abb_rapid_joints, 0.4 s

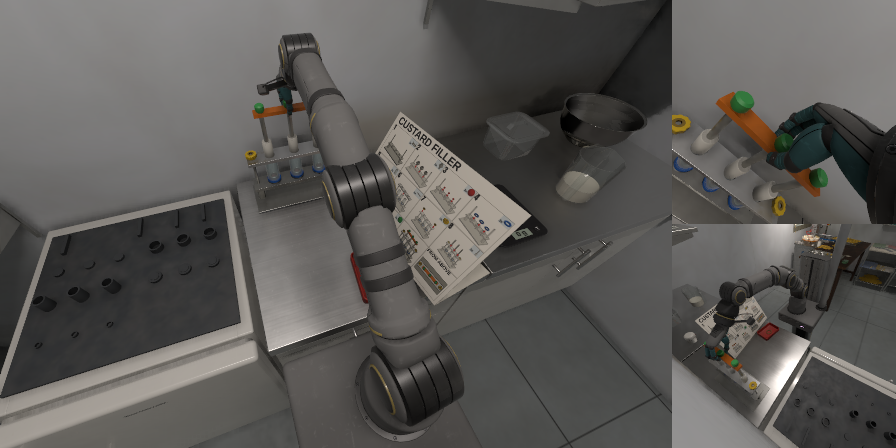R joints -5 44 -10 41 8 49 -2, 706 20 300, 15 0 -99, 99 0 15, 20, tips 13 22 104, 20 55 105, 5 54 106. Torso joints 595. Base. Head -19 52. Camera 12 134 690, 59 -21 -78, -33 -94 0
MoveAbsJ [-4.8,44.1,-9.7,41.4,8.2,49.0,-2.1], vmax, fine, tool0;
g_MoveTo 19.6;
Set_thumb [12.7,22.4,104.4];
Set_index [20.0,54.8,105.0];
Set_middle [5.4,54.2,105.6];
Set_torso [594.6];
Set_base [0.0,0.0,0.0];
Set_head [-19.4,51.5];

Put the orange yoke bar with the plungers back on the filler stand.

MoveAbsJ [-4.9,43.5,-9.6,44.2,8.2,46.8,-2.3], vmax, fine, tool0;
g_MoveTo 4.7;
Set_thumb [13.9,36.3,100.5];
Set_index [18.7,49.2,103.1];
Set_middle [5.0,46.5,102.6];
Set_base [0.0,-0.2,0.0];
